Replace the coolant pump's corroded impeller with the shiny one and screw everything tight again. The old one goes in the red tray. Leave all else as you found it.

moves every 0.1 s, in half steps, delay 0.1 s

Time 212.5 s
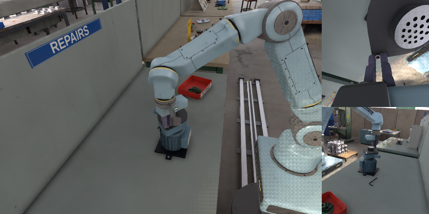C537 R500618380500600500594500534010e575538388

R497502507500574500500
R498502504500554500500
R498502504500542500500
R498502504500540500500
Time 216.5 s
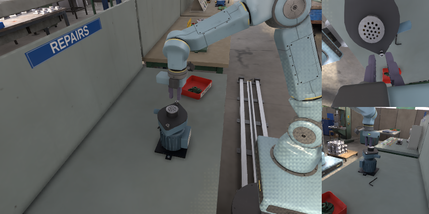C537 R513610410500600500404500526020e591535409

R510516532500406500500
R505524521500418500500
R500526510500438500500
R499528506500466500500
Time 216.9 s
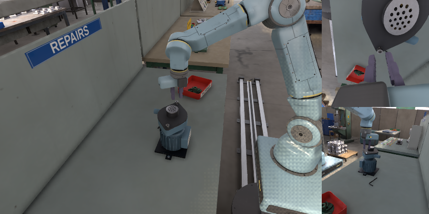C537 R515613415500600500405500470020e592537415

R498524501498488501500
R495512496
R492502496500500500488
hold
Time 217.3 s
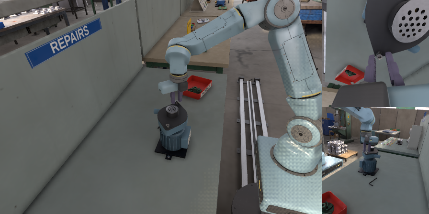C537 R514617415500600499408500460020e590539418

R497500499
hold
hold
R500500500501500502496
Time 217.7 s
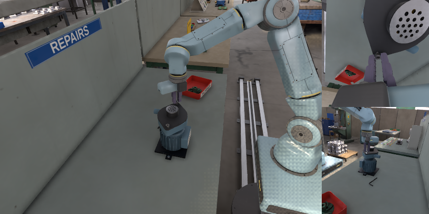C537 R513617414501600500408500460011e589539418

hold
R500500500500500500500
hold
hold
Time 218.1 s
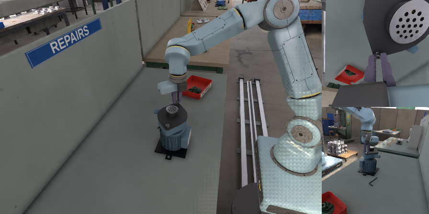C537 R513617414500600500408500460011e590539418

R500502500500524500500
R499504498500550500500
R501504497499576498500
R499504496499596498500
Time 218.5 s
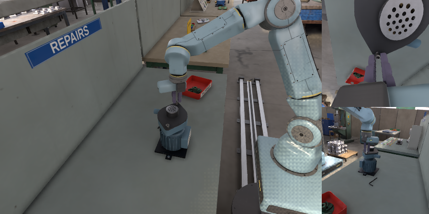C537 R513617414500600500401500485011e589538416

R498504497499606498500
R497504495501608497500
R495504496501610497500e493496478
R495504496500606500500
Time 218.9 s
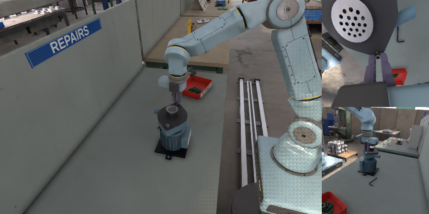C537 R513617413500600500427500568010e588536409

R494504499500608500500
R494504499499606498500
R493504500499606498500
R493504500499606498500
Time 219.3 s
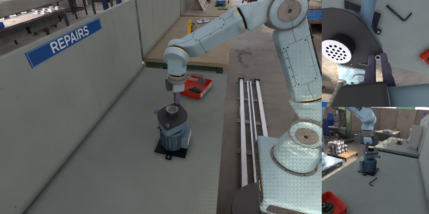C537 R512617413499600500489500599010e587535405

R494504502499608498500
R494504502499608498500
R495504503499606498500e490502490
R495504503499608498500
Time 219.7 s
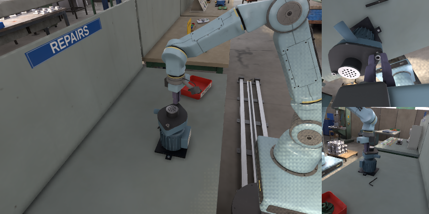C537 R511617413499600500572500570010e585535399

R496504505499608498500
R496504505499606498500
R499504506500606500500
R499504506500610500500
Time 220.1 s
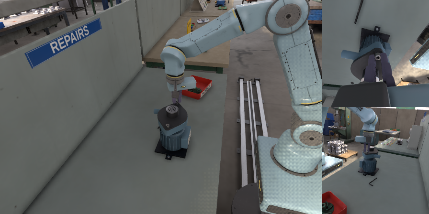C537 R511617414500600500600500495010e583535395

R499504506500608500500
R501504504499608498500
R501504504500608500500
R502504503500608500500e497498488
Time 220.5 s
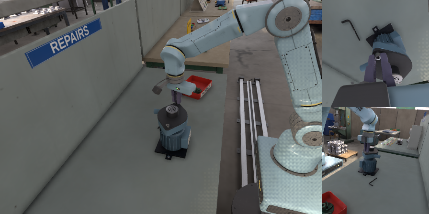C537 R511617415500600500565500424011e582535391

R502504503500608500500
R503504501500606500500
R503504501500604500500
R500504500500570500500
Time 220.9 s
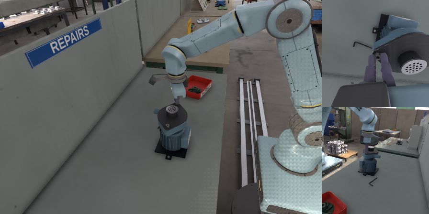C537 R512617415500600500490500400010e581534388

R500504500500528500500
hold
hold
R498502501500500500510
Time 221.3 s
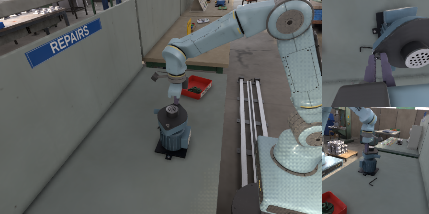C537 R512617415500600500478500402010e581534387

R498502504500492500509
R496500505501456502500
R495500506501416502500
R492500503500396500500
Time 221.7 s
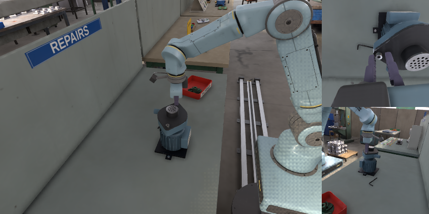C537 R512617416500600500511500401020e581535389

R492500498500392500500
R492500496500392500500e504502524
R494500495500392500500
R493502493500390500500
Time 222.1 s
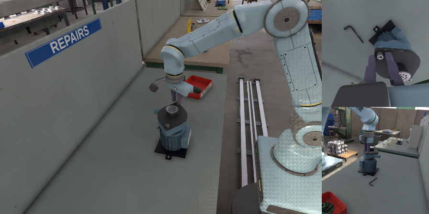C537 R510617416500600500580500440020e581535394

R496500491500390500500
R499500491500390500500
R500500490501390502500
R500502490501392502500
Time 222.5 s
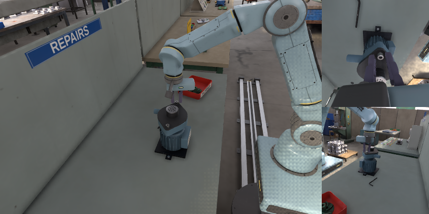C537 R509617414500600500598500519020e582535397

R503500491500392500500
R505500494500392500500
R508500494500394500500
R508500494501394502500e513500523
